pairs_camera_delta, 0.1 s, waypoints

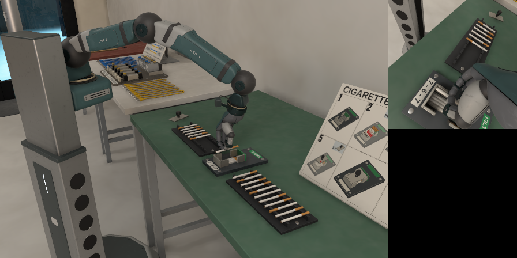R 103 75 1231, 2 99 -11, -34 11 93, 0, tips 18 37 106, 19 53 108, 6 44 69. Base. Camera 590, -6 -92 -38

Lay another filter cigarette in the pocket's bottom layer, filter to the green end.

position x=+0 y=+6 z=+2 rotation rx=-0.4 ry=+0.4 rz=+0.5 thumb thumb_x=+0 thumb_y=+1 thumb_z=-1 index index_x=-1 index_y=-1 index_z=+0 middle middle_x=+0 middle_y=+0 middle_z=+1 | base forward=+0 left=+0 turn_left=+0.0
